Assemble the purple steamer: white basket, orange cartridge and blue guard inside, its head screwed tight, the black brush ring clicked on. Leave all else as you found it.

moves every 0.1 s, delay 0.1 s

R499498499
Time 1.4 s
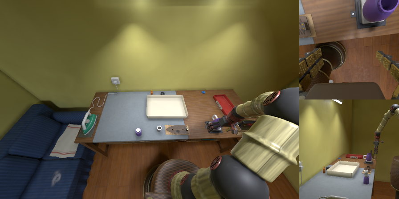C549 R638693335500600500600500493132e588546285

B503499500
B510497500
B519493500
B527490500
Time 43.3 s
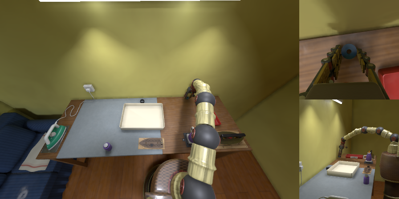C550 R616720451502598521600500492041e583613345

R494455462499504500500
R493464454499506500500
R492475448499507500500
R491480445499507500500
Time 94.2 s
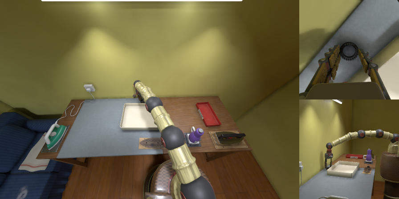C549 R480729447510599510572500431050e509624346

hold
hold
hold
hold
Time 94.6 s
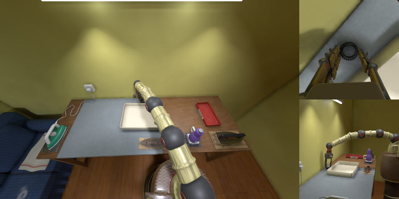C549 R480729447510599510572500431049e509624346

hold
R502477497
R503456496
R507440493
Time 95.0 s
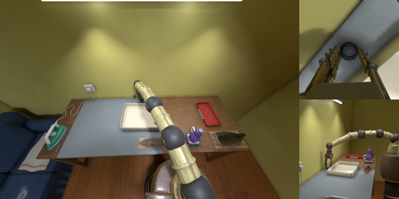C549 R481727446510599510572499431048e510622346

R512442486499499500500
R519445482
R524450478499499500500
R531458472500499500500
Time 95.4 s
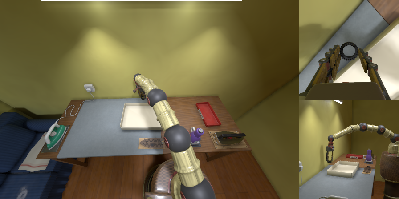C549 R485704442510599511573500432048e513599341

R536465467500498500500
R539472463499498500500
R540477462499498500500
R541481462499498499500
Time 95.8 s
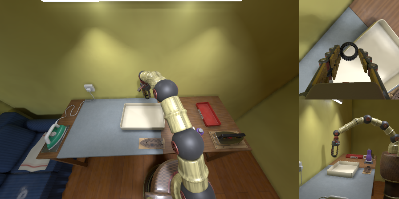C549 R498690429509599512575501434048e521575330

R542483461499498499500
R542483461499498500500
R542483461499498500500
R542482461
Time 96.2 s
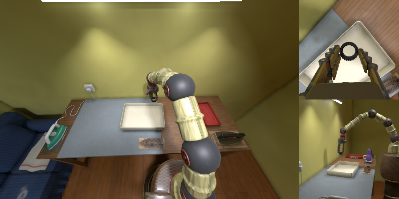C549 R514683414509599512577501436048e530559317

R542483461499498499500
R542483461499498499500
R542483460499498499500
R542483461499498500500
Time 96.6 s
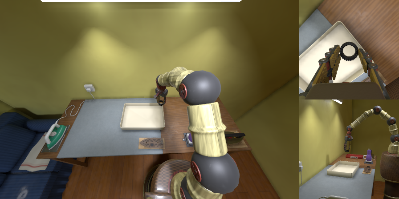C549 R531676398508599512579501439048e539548304

R542483461499498500500
R543483462499498500500
R542483461499498499500
R542483461499498499500
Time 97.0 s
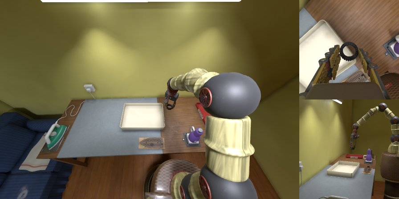C549 R548670382507599512581501441048e546539289

R542483461499498499500
R542483462499498500500
R543483462499498499500
R543483462499498499500
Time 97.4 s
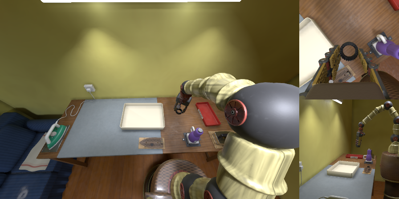C549 R564664366507599512583501444048e551534273

R542483461
R542483461499498499500
R542484461
R543491461499498499500
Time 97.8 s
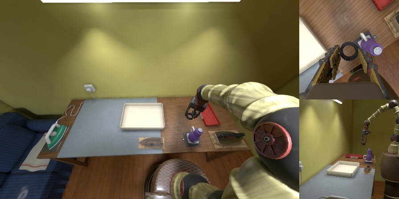C549 R581657350507599512584501446048e552530258

R541502462499498499500
R533521470
R524537478499499499500
R513542488
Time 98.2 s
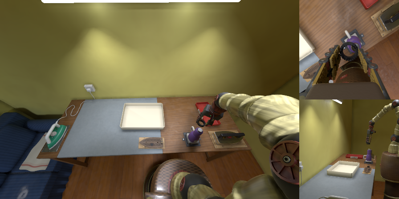C549 R596659336507599513586501448048e551530253

R505534495
R501518499
R500505499
R500498499501500500500
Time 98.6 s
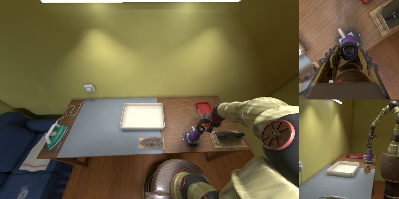C549 R599673332507599511586500449048e556532259

hold
R500499499
hold
hold
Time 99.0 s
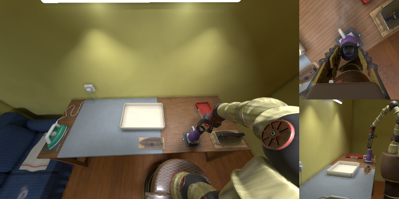C549 R600673333507599512586500449048e556532259

R500499500
R499499500
R499499500
hold
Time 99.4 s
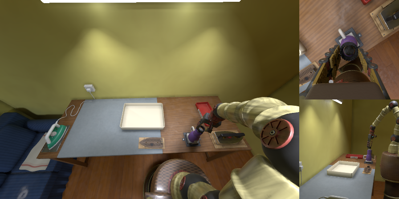C549 R600673333507599512586500449048e556533260

hold
R500500498
R500501497
R500501497
R500501498
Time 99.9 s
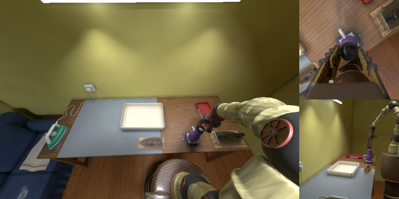C549 R600674333507599512586500449048e556533260

R500504499
R500509499
R500511499
R500511499
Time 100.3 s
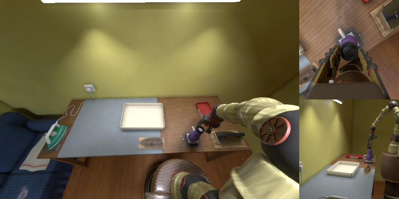C549 R600676333507599512586500449048e557533261

R500510499
R499511498
R499514498
R499516499
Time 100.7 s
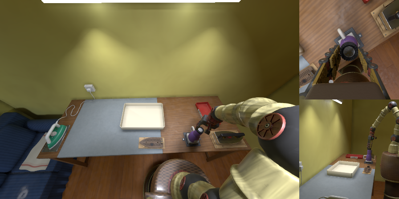C549 R600679333508599513586500449048e559534264

R500516499
hold
hold
R500506499
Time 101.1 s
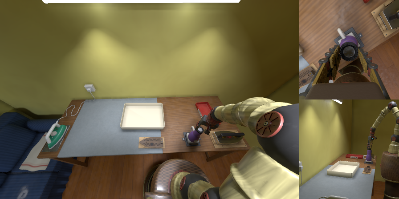C549 R600680334508599513586500449048e560534266

R500500499
R500497499
R500494499
hold
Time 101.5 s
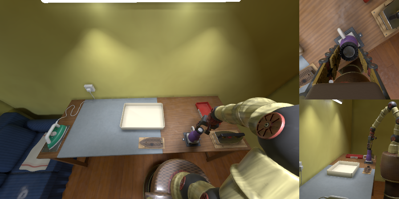C549 R600679333507599512586500449048e558534263

R500494498
hold
hold
hold
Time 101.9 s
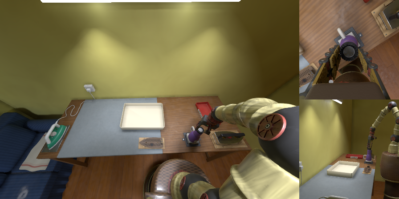C549 R600679332507599512586500449048e558534263

R500499499
R499502499500500500520
hold
hold
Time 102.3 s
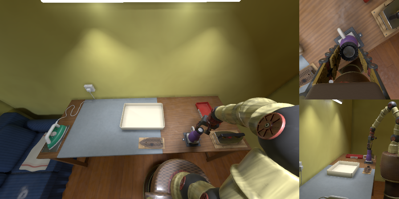C549 R600680332507599512586500449048e558534263

R500500499
hold
hold
hold
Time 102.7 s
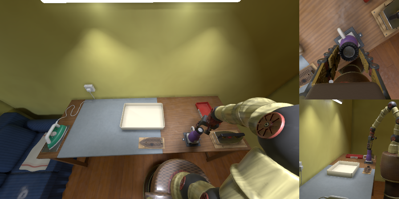C549 R600680333507599512586500449056e559534264

hold
R500494498500500500522
R500476498
R500455499
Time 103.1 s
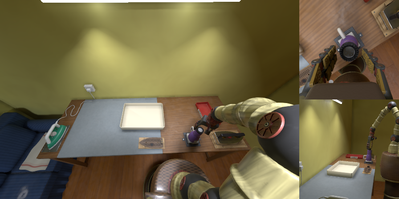C549 R600679332507599512586500449072e558534263

R500443499
R500442499
R500443500
R500447500
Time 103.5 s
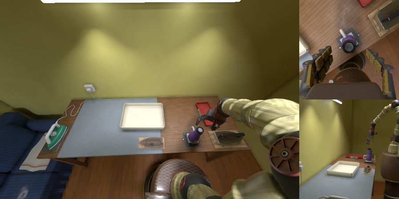C549 R600659332507599513586500449091e551530251

R500466500
hold
R500498499
R501499499
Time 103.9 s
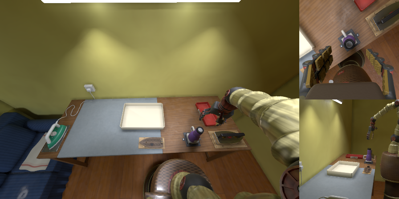C549 R600645333507599512586500449090e547528245

hold
R500499498
Re501495502
R500499498
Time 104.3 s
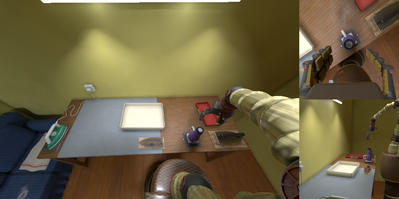C549 R600645332507599512586500449091e547528245

R500499498
hold
hold
hold
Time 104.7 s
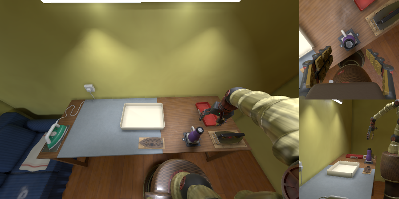C549 R599645332507599512586500449091e547528245

hold
hold
hold
hold
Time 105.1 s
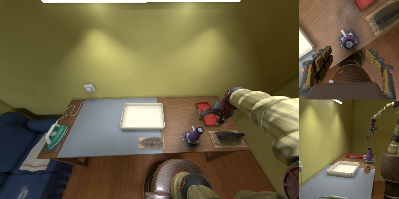C549 R599645332507599512586500449090e547528245

hold
hold
hold
hold
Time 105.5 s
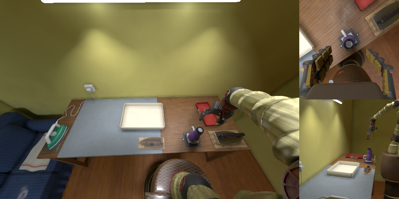C549 R599645332507599512586500449090e547528245

done
